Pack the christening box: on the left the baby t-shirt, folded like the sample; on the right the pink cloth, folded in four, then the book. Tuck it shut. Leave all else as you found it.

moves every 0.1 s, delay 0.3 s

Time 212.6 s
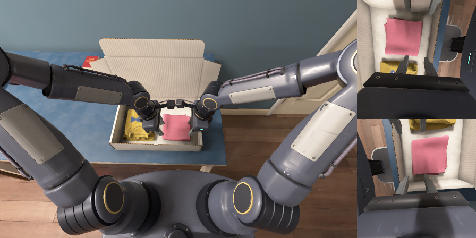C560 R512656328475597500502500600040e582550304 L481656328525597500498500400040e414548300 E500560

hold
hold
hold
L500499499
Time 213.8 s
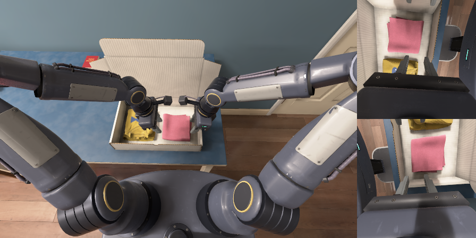C560 R513653329474597501502500600040e584549301 L480653329526597500498500400040e412547298 E500560

B506539498
B507546498
B508553498
B509559498
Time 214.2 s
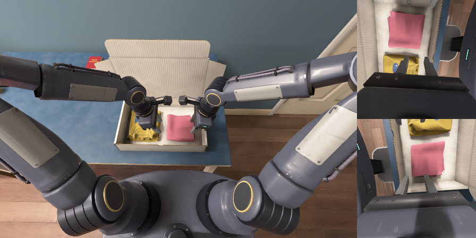C560 R513653329474597501502500600040e583549301 L479653329525597500498500400040e411548298 E500560

B510563497
B511566497
B511566497
L500499499 B510566497
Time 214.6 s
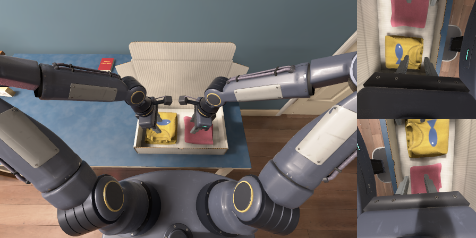C560 R513653329474597501502500600040e584549301 L479653329525597500498500400040e412547298 E500560

B510562497
B509559497
B508554498
B508548498
